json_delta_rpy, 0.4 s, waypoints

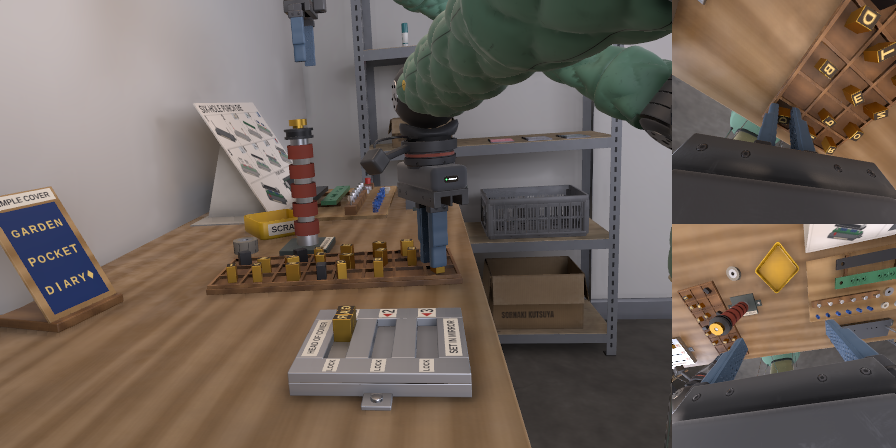R 766 -232 329, 0 0 -100, 0 -100 0, 110. L 567 126 35, 0 0 -100, 38 -92 0, 17. Camera 610 861 234, 11 -97 -20, -99 -10 -7

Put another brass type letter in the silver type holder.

{"right": {"position": {"x": -0.4, "y": -0.5, "z": 0.2}, "rotation": {"roll": 0.0, "pitch": -0.1, "yaw": 0.0}}, "left": {"position": {"x": 12.1, "y": 26.7, "z": 53.1}, "rotation": {"roll": 0.0, "pitch": 0.0, "yaw": 3.5}, "grip": 0.00}}
